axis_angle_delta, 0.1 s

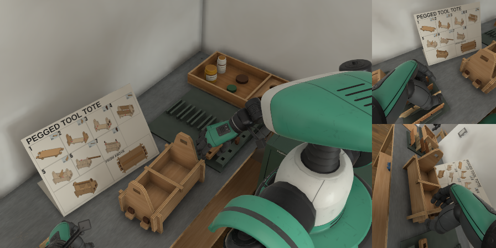R 367 -139 169, 23 0 -97, 52 84 13, 40, tips 15 19 124, 21 74 125, 4 74 125, -12 75 122, -28 77 109. L 439 336 194, -9 -50 -86, -98 17 0, 20, tips 15 -22 124, 15 -71 125, 6 -44 74, -10 -40 66, -21 -39 60. Base. Camera -96 566 1131, 45 -55 -70, -77 -63 0

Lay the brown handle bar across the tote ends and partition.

right position: 1.0 -3.3 0.3; rotation: 0.39 0.39 -0.83 9.0; gripper: 4.0; thumb: 0.0 -0.1 0.0; index: 0.0 -0.1 0.0; middle: 0.0 0.0 0.0; ring: 0.0 0.0 0.0; little: 0.0 0.0 0.0
left position: 0.0 0.0 0.0; gripper: 2.0; thumb: 0.0 0.0 0.0; index: 0.0 0.0 0.0; middle: 0.0 0.1 0.0; ring: 0.0 0.0 0.0; little: 0.1 0.0 -0.1
